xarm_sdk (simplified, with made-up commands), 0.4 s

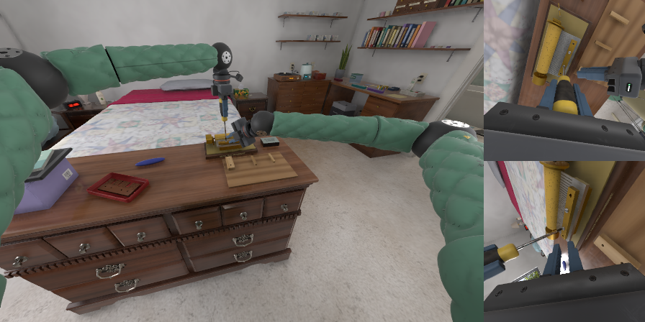R 804 -22 113, 60 56 -58, -42 -39 -82, 14. L 855 0 217, 0 0 -100, -96 -29 0, 29. Base. Head -6 35. Camera 144 -10 462, 81 -8 -58, -10 -100 0
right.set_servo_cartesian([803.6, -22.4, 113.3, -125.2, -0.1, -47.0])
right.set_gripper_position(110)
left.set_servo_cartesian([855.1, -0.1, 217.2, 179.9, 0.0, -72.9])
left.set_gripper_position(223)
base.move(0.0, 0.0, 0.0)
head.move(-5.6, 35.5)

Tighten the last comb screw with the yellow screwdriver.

right.set_servo_cartesian([803.7, -22.3, 113.2, -125.2, -0.1, -47.0])
left.set_servo_cartesian([855.8, -1.9, 217.1, 179.9, 0.1, -23.3])
left.set_gripper_position(0)
